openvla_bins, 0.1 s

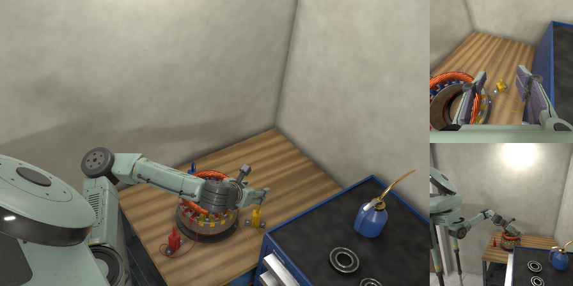R 116 140 1299, 47 3 88, 80 41 -44, 60. Base. Camera 1989, 5 -74 -67

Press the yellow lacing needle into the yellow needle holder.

129 124 124 125 126 130 129 128 128 128
